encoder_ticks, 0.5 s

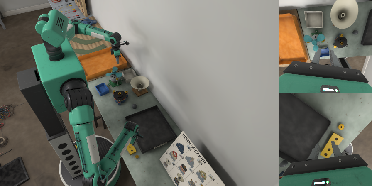R joints -17 47 -20 123 31 -78 -93, 335 -317 886, 12 4 -99, -76 -64 -12, 42. L joints 63 59 -73 119 75 -91 -138, 489 283 1113, 0 0 -100, -26 -96 0, 31. Torso joints 852. Base. Camera 32 -954 2183, 31 59 -75, 88 -47 0
1854,2577,1816,3445,2400,1156,987,42,2769,2722,1223,3399,2907,1010,478,31,852,0,0,2048

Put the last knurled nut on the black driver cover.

1800,2617,1885,3368,2480,1175,1015,42,2776,2732,1228,3402,2915,1001,470,31,853,0,0,2048
